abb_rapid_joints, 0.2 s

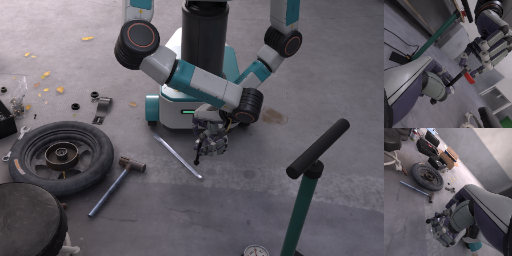R joints 92 7 -107 80 92 -106 -149, 453 -31 333, -13 -8 -99, -66 -74 14, 9, tips 15 27 121, 16 68 122, 7 33 78, -8 29 70, -18 31 62. L joints 18 14 -57 73 61 55 42, 442 -31 267, 65 -76 -2, -76 -65 -1, 6, tips 15 -36 122, 23 -59 122, 6 -56 123, -8 -29 64, -17 -31 56. Torso joints 10. Camera 1444 -140 1216, -76 6 -65, 5 100 4
T_ROB_R: MoveAbsJ [92.0,6.9,-106.6,79.7,91.8,-105.5,-149.3], vmax, fine, tool0;
T_ROB_R: g_MoveTo 8.7;
T_ROB_R: Set_thumb [15.4,26.9,121.4];
T_ROB_R: Set_index [15.9,68.1,122.5];
T_ROB_R: Set_middle [6.8,33.2,77.6];
T_ROB_R: Set_ring [-8.1,28.8,69.7];
T_ROB_R: Set_little [-17.6,30.8,61.8];
T_ROB_L: MoveAbsJ [17.6,14.4,-57.4,72.6,60.8,55.2,42.5], vmax, fine, tool0;
T_ROB_L: g_MoveTo 5.8;
T_ROB_L: Set_thumb [15.2,-36.5,122.0];
T_ROB_L: Set_index [23.4,-58.9,121.7];
T_ROB_L: Set_middle [6.1,-55.6,122.7];
T_ROB_L: Set_ring [-8.1,-28.5,64.4];
T_ROB_L: Set_little [-16.8,-30.5,56.5];
Set_torso [9.7];

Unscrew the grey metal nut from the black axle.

T_ROB_R: MoveAbsJ [91.7,7.4,-106.0,79.6,92.3,-105.2,-147.6], vmax, fine, tool0;
T_ROB_R: g_MoveTo 14.6;
T_ROB_R: Set_thumb [15.4,22.9,121.9];
T_ROB_R: Set_index [14.9,71.9,123.0];
T_ROB_R: Set_middle [6.3,35.3,84.6];
T_ROB_R: Set_ring [-8.0,29.4,72.6];
T_ROB_R: Set_little [-17.4,31.4,65.7];
T_ROB_L: MoveAbsJ [17.6,14.4,-57.5,72.6,60.8,55.2,42.4], vmax, fine, tool0;
T_ROB_L: g_MoveTo 0.0;
T_ROB_L: Set_thumb [15.8,-46.6,118.2];
T_ROB_L: Set_index [23.0,-55.9,120.9];
T_ROB_L: Set_middle [5.6,-49.5,119.6];
T_ROB_L: Set_ring [-8.2,-28.8,63.0];
T_ROB_L: Set_little [-15.8,-30.5,57.8];
